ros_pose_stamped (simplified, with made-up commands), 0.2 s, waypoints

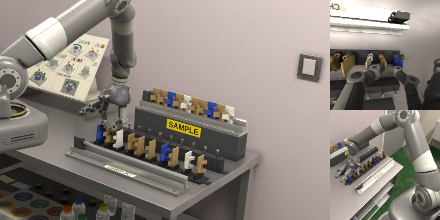R 590 192 95, -4 15 -99, -23 96 15, 2, tips 0 -13 176, 30 125 157, 0 12 178, -30 125 157. Base. Camera -623 -1369 775, 66 69 -29, 74 -67 8
pose: {position: {x: 0.5899, y: 0.1917, z: 0.0947}, orientation: {x: 0.117, y: -0.990, z: -0.077, w: 0.010}}
gripper: {position: 0.0017}
thumb: {thumb_x: 0.0000, thumb_y: -0.0127, thumb_z: 0.1760}
index: {index_x: 0.0303, index_y: 0.1247, index_z: 0.1568}
middle: {middle_x: 0.0000, middle_y: 0.0123, middle_z: 0.1781}
ring: {ring_x: -0.0303, ring_y: 0.1249, ring_z: 0.1567}
base: {forward: 0.0000, left: 0.0000, turn_left: 0.000}

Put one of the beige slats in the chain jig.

pose: {position: {x: 0.5900, y: 0.1918, z: 0.0966}, orientation: {x: 0.117, y: -0.990, z: -0.077, w: 0.010}}
gripper: {position: 0.0000}
thumb: {thumb_x: 0.0000, thumb_y: -0.0057, thumb_z: 0.1730}
index: {index_x: 0.0303, index_y: 0.1217, index_z: 0.1588}
middle: {middle_x: 0.0000, middle_y: 0.0003, middle_z: 0.1731}
ring: {ring_x: -0.0303, ring_y: 0.1219, ring_z: 0.1597}
